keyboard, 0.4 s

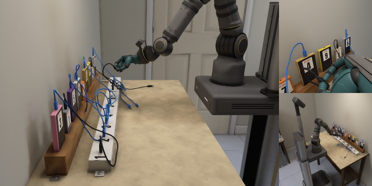R -96 261 1033, -72 61 -33, -45 -3 89, 0, tips 15 30 90, 16 45 92, 6 37 53. Base. Camera 1243, 0 33 95, 100 -1 0

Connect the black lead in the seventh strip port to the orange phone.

> a55 f2 s11 k5 e19 j14 thumb 1 1 -1 index 1 -1 -1
